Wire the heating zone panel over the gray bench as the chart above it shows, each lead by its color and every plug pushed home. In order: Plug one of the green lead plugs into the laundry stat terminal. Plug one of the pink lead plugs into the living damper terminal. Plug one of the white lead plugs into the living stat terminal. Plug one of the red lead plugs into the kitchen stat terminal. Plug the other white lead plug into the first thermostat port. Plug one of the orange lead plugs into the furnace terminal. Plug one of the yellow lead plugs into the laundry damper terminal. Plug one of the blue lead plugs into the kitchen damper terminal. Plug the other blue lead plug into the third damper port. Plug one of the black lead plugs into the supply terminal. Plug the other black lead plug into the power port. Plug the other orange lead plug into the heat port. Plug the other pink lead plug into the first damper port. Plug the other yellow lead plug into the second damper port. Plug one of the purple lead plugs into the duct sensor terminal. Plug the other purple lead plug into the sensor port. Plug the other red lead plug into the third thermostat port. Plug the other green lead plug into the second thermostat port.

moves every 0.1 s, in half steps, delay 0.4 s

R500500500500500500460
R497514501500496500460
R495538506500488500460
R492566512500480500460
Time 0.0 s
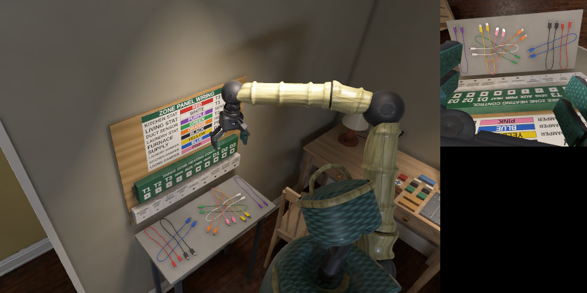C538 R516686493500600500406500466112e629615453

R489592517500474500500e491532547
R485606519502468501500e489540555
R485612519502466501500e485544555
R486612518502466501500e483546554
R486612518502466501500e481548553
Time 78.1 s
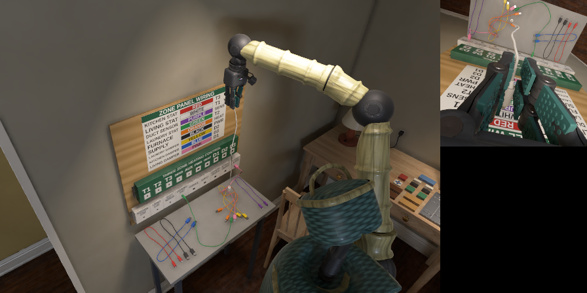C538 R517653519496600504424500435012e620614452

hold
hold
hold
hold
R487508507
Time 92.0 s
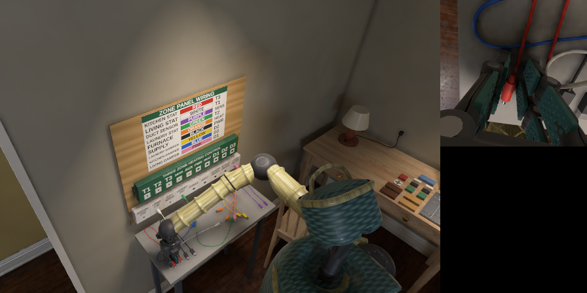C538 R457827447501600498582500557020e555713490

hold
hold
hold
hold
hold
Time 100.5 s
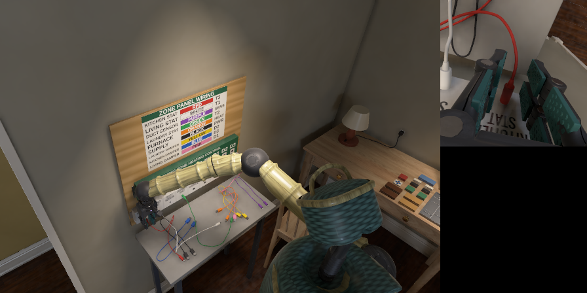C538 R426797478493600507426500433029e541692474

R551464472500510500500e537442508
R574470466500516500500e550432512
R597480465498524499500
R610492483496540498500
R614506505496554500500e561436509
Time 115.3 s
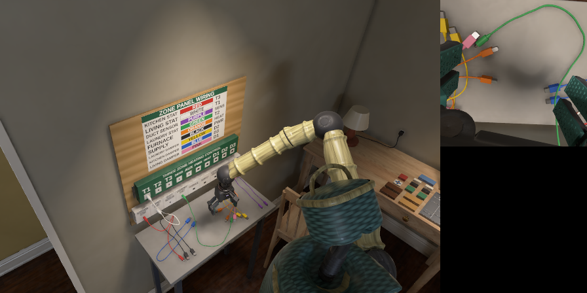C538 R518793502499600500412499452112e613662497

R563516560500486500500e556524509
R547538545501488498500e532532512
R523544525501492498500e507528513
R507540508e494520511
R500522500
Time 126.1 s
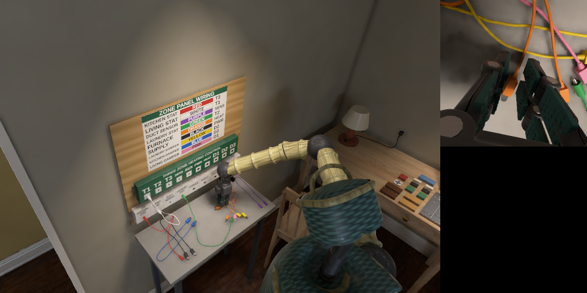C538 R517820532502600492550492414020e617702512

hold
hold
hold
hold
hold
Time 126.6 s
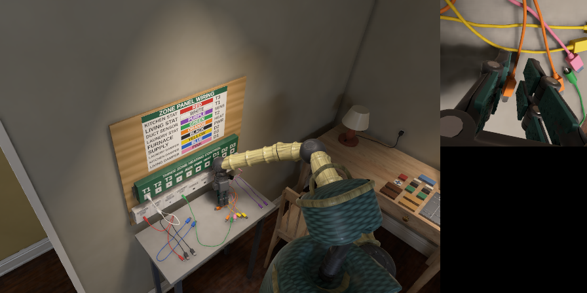C538 R517820533511597476541474412020e611708513

R500502500500502500500
R500506500
R500508500
R500508500
R500508500
R500508500e499512502
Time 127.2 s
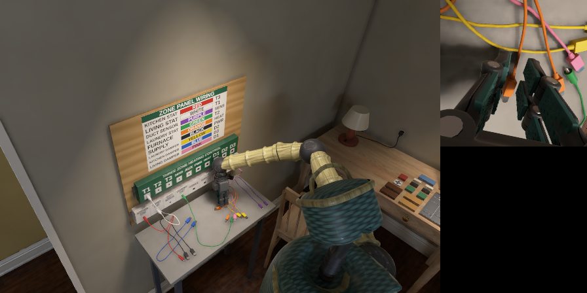C538 R517821533511597477540474412020e611708513

R500506500e502508501
R501506498e499508502
R499506497
hold
R500500500
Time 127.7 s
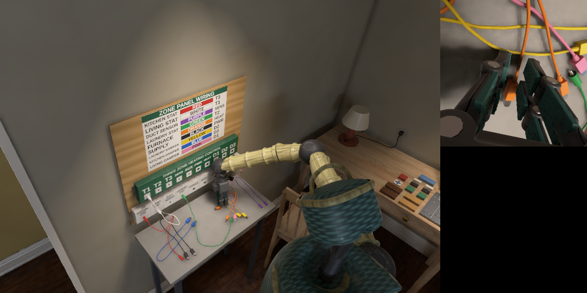C538 R517823533511597477540474412020e611710513

hold
hold
hold
hold
hold
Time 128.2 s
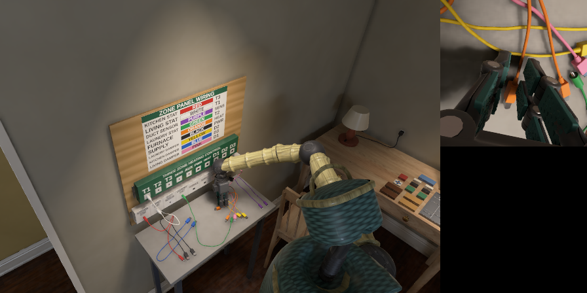C538 R517824533510597476540474412020e611710513

R499500493
R502500488
R505504487
R506506488504500502500
R508510484517500511500
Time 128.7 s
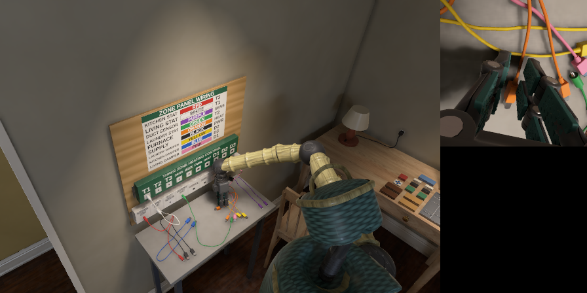C538 R517824533511597476540474412020e611710513

R510514480530500520500
R508506484529500522500e539458498
R506506488519500515500e528476499
R503506495510502507500
hold
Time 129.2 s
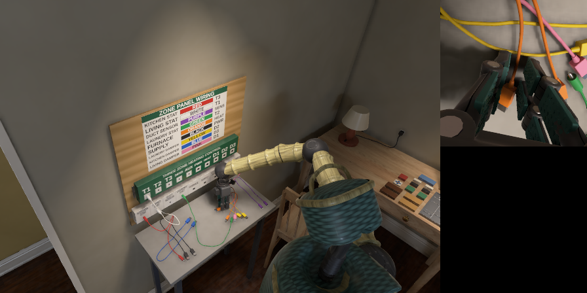C538 R519825529505599485541484410020e614707513

R501504498499500502500
hold
hold
R500506500498500499480
hold
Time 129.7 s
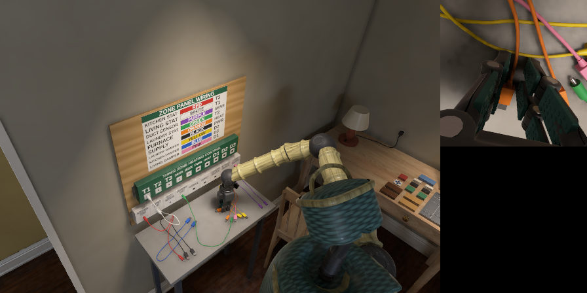C538 R520826527496600498542500409020e620700512

hold
R501508498
hold
hold
hold
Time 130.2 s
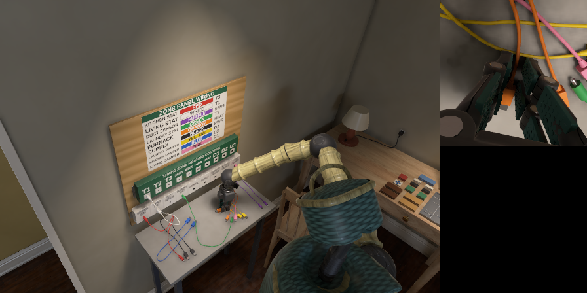C538 R520826527495600498542501409015e620700512

hold
R501484498498502499500
R500458496
R497430492500506500500e518458491
R495412484500514500500e515446488
R485406477500536500500e501430480
R471410469498556499500e483426476
R457428466498570499500e462434473
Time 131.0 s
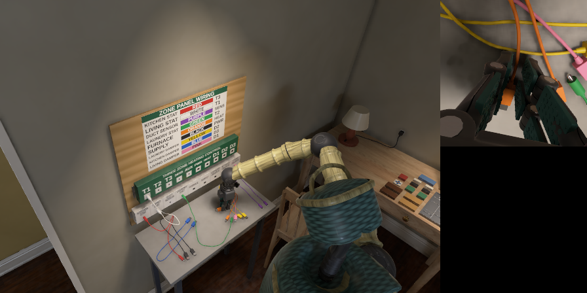C538 R520822527495600498541500409015e621697512

R450448470498578499500e447442472
R449462473500582500500e439448470
R445466476500582500500e433450468
R438478486500578500500e424466469
R430492500500572500500e418486475
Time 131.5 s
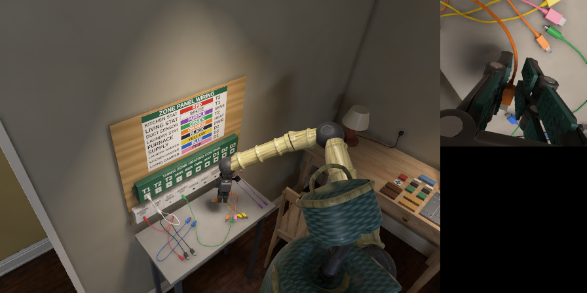C538 R514799520495600500502500400015e619679506

R434512518500552500500e426512486
R445524532500528500500e443530497
R460522533e462534503
R473512526502504501500e478526504
R486504513e490512502
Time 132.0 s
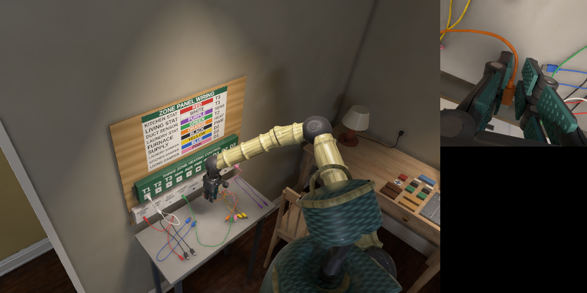C538 R498792516497600503434500425015e600669498

R495500504e496500498
hold
hold
R495500504
R493498510499498502500
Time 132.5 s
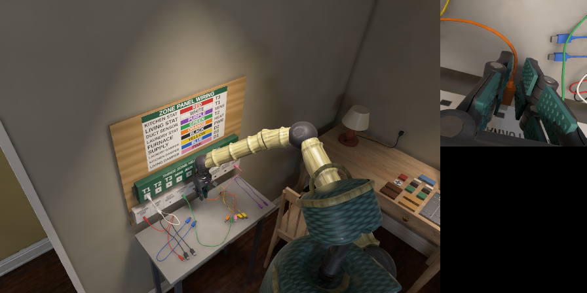C538 R488796523498600504424500435015e590676498

R490498511
R492498512
R493500510502500501500
R491500509
hold
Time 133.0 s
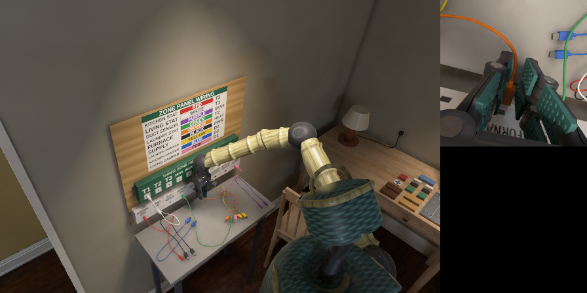C538 R487796524497600504425500434015e589676499

hold
hold
hold
R496500503
R492502507504500502500
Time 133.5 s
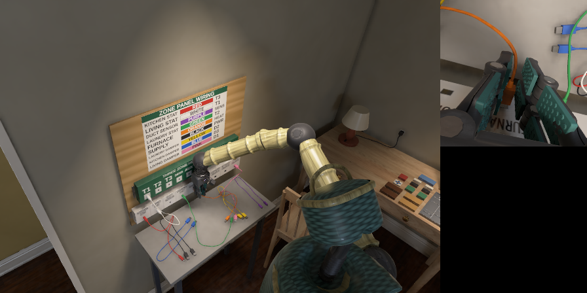C538 R485796526497600504425500434015e588678499

R488502510
R490500511503500504500
R490500511
hold
R493500505
R492500507
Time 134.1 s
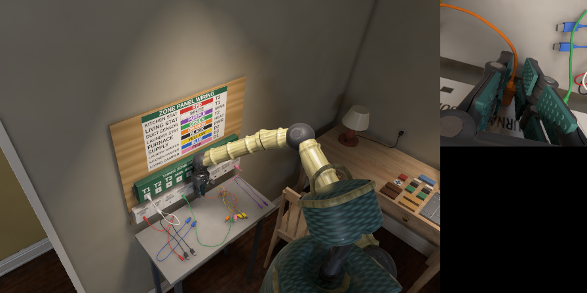C538 R485796527496600505425500434015e587678498

hold
hold
R496502503504498502510
R501502498504498502513
hold
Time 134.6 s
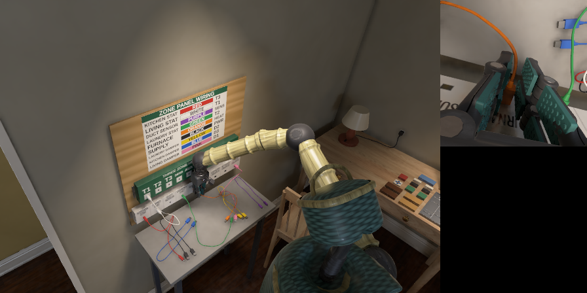C538 R484796528496600505424500434015e587678498

R503496495
R507480490
R515466483500500500526
R529460475500494500500
R542466468500486500500e549466501
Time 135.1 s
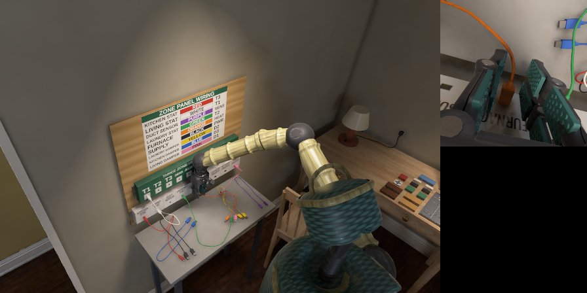C538 R484796527495600506425500434028e587677498

R562474458500472500500e570466505
R582484450498458499500e585468506
R587494457499442497500e592488514
R579502473501426498500e594510524
R565514491501420498500e585530528
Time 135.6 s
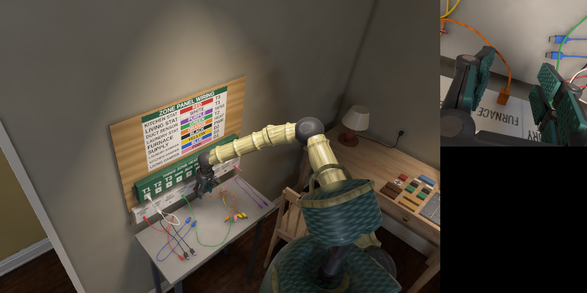C538 R492788521494600506431500428054e594669497

R552520504499418497500e570544530
R545524510499418497500e562550528
R542524510498418499500e558548523
R542524510500420500500e552548520
R541520512500420500500e550546517
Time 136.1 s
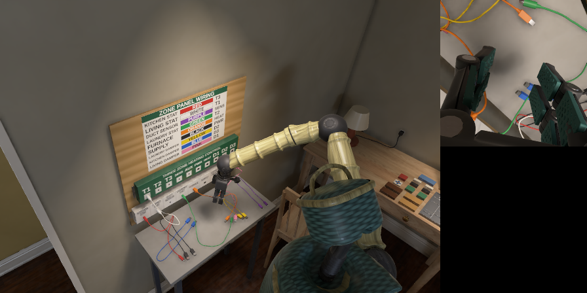C538 R512788513492600503486502401054e618668501

R542522510501418498500e545544514
R542522510501420498500e541540512
R541522512500420500500e540536510
R541522512498418499500e537534508
R542522510499418497500e533532506
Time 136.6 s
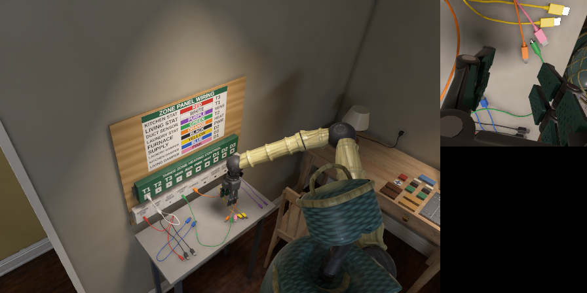C538 R524794517493600496560502420054e634681507

R541520512501420498500e531530505
R541522512500420500500e529528504
R539528511500420500500e523526503
R534546509501428498500e511532506
R523558508501442498500e503538508
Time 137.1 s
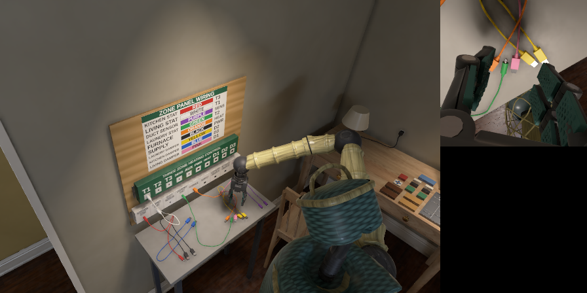C538 R536800520498600492599501485054e644691510

R513556505499462497500e494534508
R504544500500482500500e493524505
R501524498500494500500
R498506499
hold
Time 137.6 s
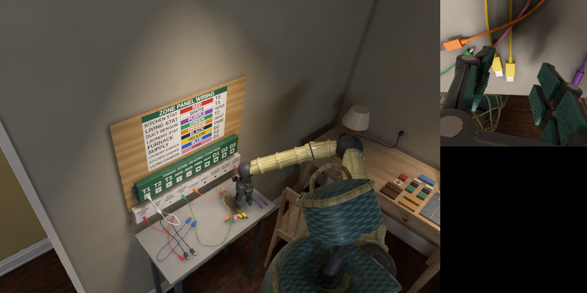C538 R544812523503600493588500547054e649700511

hold
R493502505514494507460
R486506511526488516460
R481510510535482523460e522494496
R480512512538480527500e531504496
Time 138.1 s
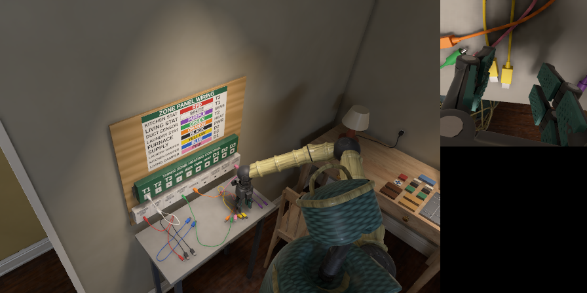C538 R544816523504600493586500552054e648703512

R484516510529486522500
R490520506517492515500
R493514501
R498504499504498502500
hold
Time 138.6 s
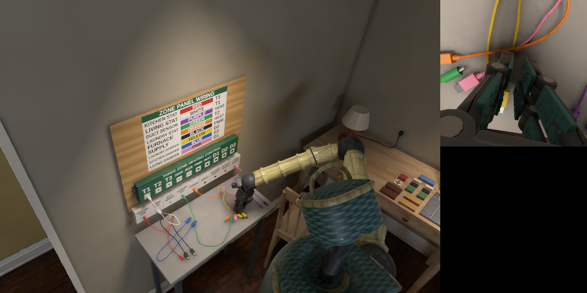C538 R540819526486597518578499563013e652702511

hold
hold
R498504499
R498508499499500502500
R498510499
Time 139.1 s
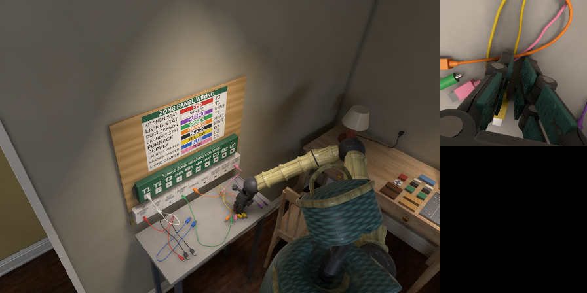C538 R539821526481596523576499565013e653704511

R500512500
R500512500
R498510499
R498510499
R501510498
R500500500
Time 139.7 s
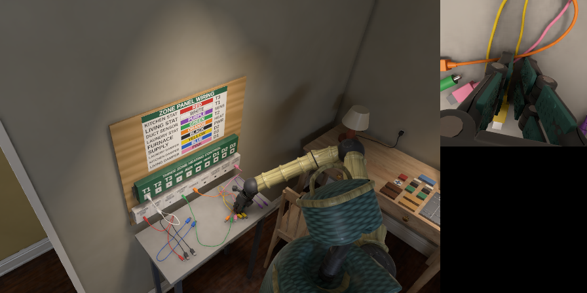C538 R539823526481596522576500565013e653705512

hold
hold
hold
hold
hold
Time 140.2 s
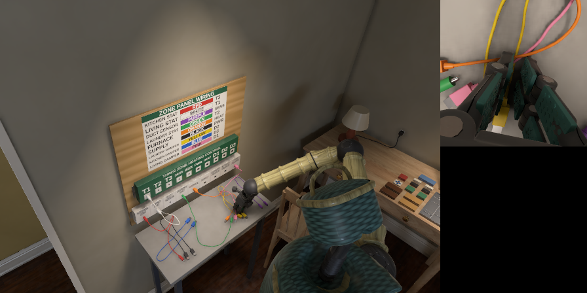C538 R539825526481596522576500565013e652705512

R501500498500500500494
R501500498500500500494
R500500500500500500487
hold
hold
hold
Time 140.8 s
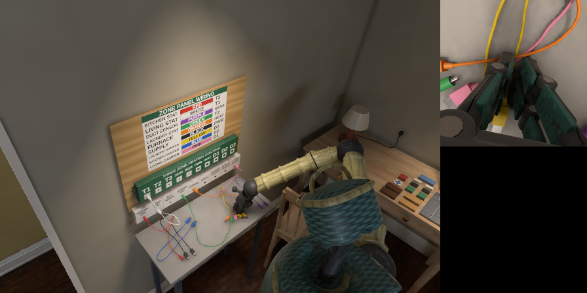C538 R539825526481596522576500565013e652705512

hold
hold
hold
hold
R506498501500506500500
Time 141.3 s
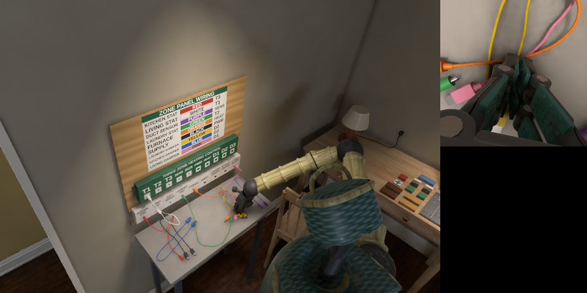C538 R539825526481596522576500565003e652705512

R514496503500512500500
R521498504500518500500
R522500505501520498500
R518500505501518498500
R512498504500512500522e514506498
R506498501e507506499
Re500502500
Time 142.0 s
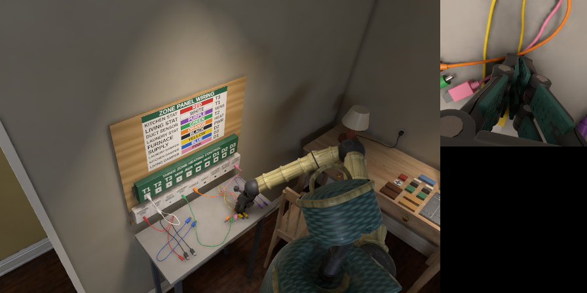C538 R542825527482596524581501558003e654705511

hold
R498500499498500499500
R503496495489500494500
R506494492480500487500
R506492488471500483500e478492502
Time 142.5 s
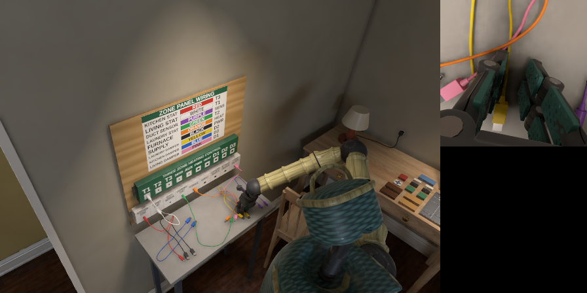C538 R545824528485596525586500550025e656705511

R506490485465500480500e478502504
R506490485471500483500e482506504
R503492490479500489500
R501496494488500494500
hold
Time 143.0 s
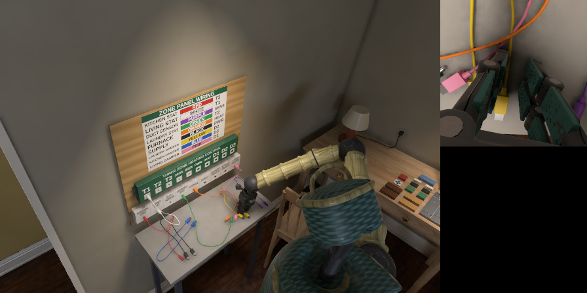C538 R546824526493599512586500550025e653704511

hold
hold
R498500499500496500497
R495502497498486499500
R494504495499484497500
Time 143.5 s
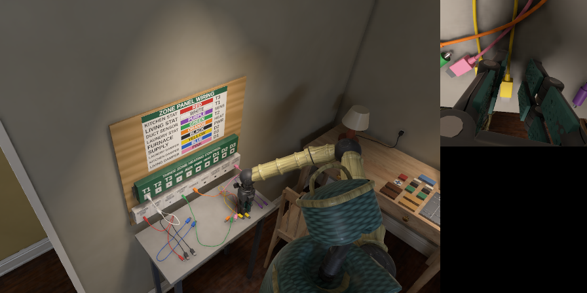C538 R547822524502600495586500550025e650705512

R497508496
R498510499
R500510500
R500510500
R500510500
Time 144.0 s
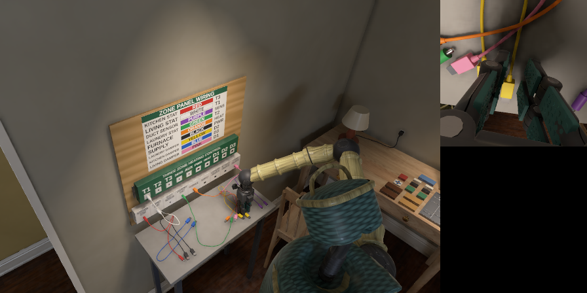C538 R546823523504600495582500557022e648705512

R500510500
R500510500
R500500500
hold
hold
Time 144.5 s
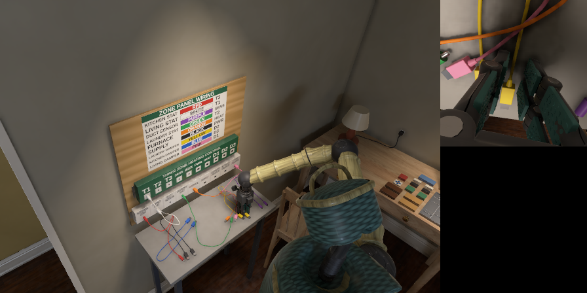C538 R546826523504600495582500557022e647706513

hold
hold
hold
R500500500500500500478
hold
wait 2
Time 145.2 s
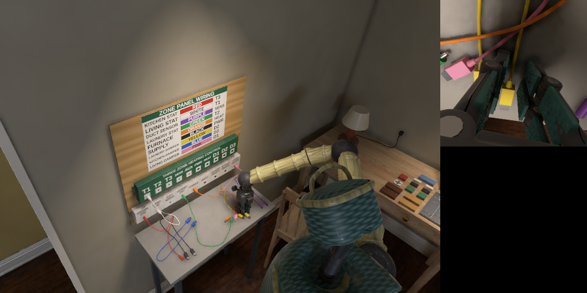C538 R546826523504600495582500557022e647707513

hold
hold
R498476499500502500500
R498448499500508500500
R498424499500530500500e521460490
R497414496500554500500e524456488
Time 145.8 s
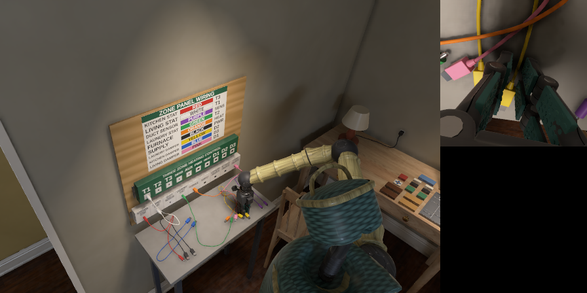C538 R546826523504600495582500557015e647707513

R496410500500570500500e522444484
R493414501500580500500e517448484
R488430505498584499500e505454487
R484450510497584501500e494460490
R479468514500584500500e486468493
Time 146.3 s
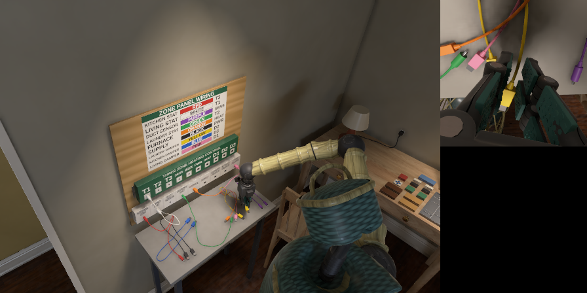C538 R546809523502600495595500531015e650698511

R477480515500584500500e480472494
R474486516500584500500e473474495
R475488518502584501500e471472494
R475492518502584501500e471474494
R472490519500586500500e467472494
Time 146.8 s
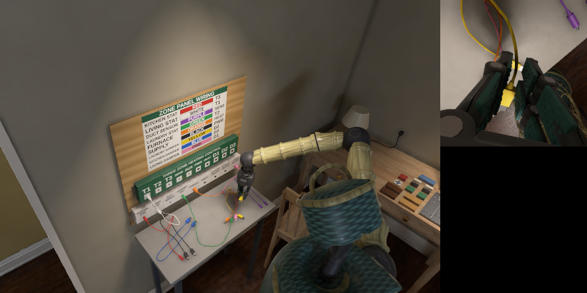C538 R542794526497600495588500453015e651686507

R475490518500586500500e463470492
R473490517500584500500e460468490
R473490517502584501500e456468489
R471492521502586501500e449470489
R467504528500586500500e439478491
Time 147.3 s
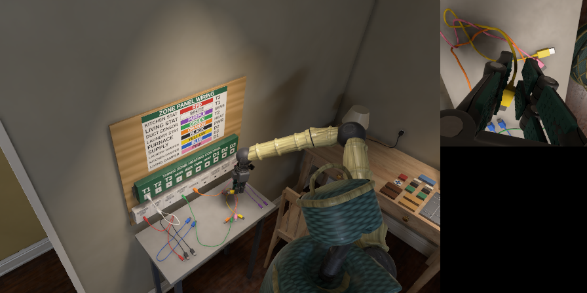C538 R535792531494600498527500404015e643679506

R459512535500582500500e431490494
R454524541500568500500
R454528546502550501500
R461522541502528501500
R473512531502512501500
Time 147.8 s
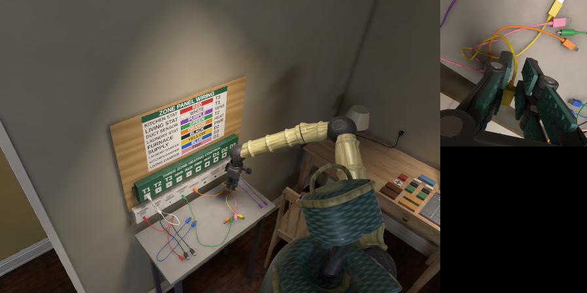C538 R527791537495600503449500414015e630671503

R487504516
hold
R500500500
R500500500500500500500
R497500501
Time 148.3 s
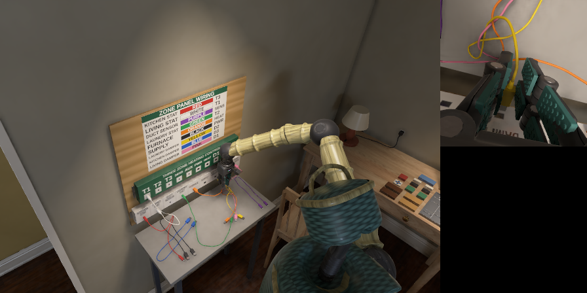C538 R517796548496600505424500435015e614675504

R493502505502502501500
R488502510e494510503
R488502510501502503500
R491502509
R491498509502500501500
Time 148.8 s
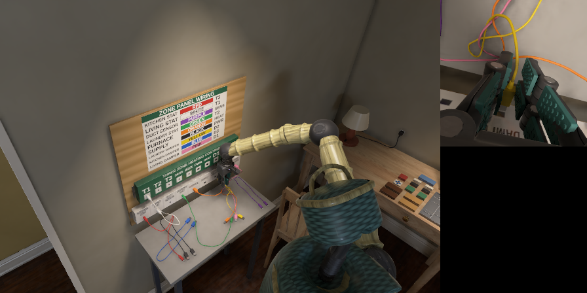C538 R516797548496600505424500435015e613676504

R491498509
hold
R496498503
hold
hold
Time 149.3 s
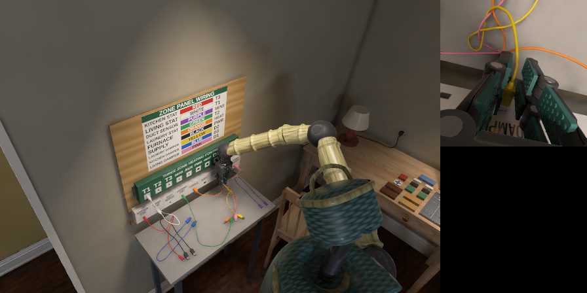C538 R514797550495600506423500436015e611678505

R495498504
R493500510502500501500
R492500512
R492500512504500502500
R492500512
R493500510
